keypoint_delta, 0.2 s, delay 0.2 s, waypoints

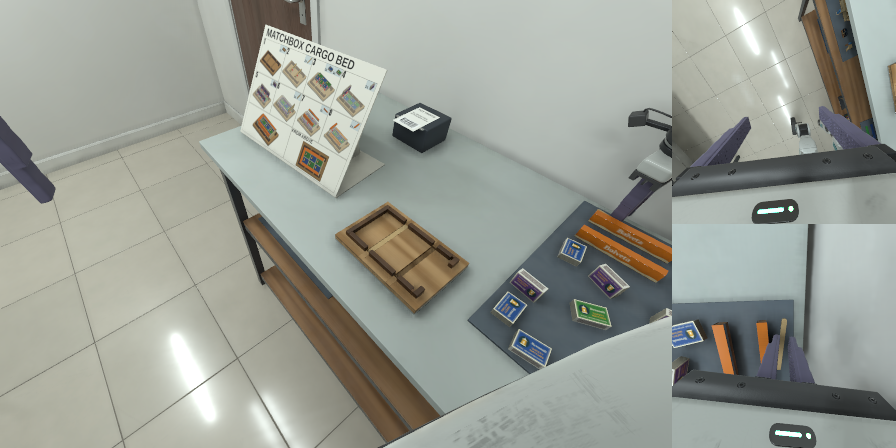R 632 486 473, 11 99 6, 87 -12 49, 16. L -380 220 223, 0 100 0, 93 0 38, 128. Base. Head -22 48. Camera 526, 0 74 67, 100 0 0

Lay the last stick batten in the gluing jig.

R499506501502499501501499501 L500500499 B499500500 E499500
